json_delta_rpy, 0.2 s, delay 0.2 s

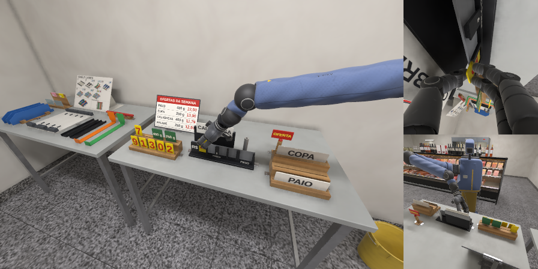R 815 16 956, 48 42 -77, -85 45 -28, 3, tips 0 -14 177, 15 12 178, -15 12 178. Base. Head 2 32. Camera 146 -1 1413, 85 3 -53, 4 -100 0

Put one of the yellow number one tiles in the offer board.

{"arm": {"position": {"x": 0.5, "y": 5.6, "z": 21.7}, "grip": 0.10, "thumb": {"thumb_x": 0.0, "thumb_y": -2.7, "thumb_z": 0.0}, "index": {"index_x": 0.0, "index_y": 3.3, "index_z": 0.0}, "middle": {"middle_x": 0.0, "middle_y": 1.8, "middle_z": 0.1}}}
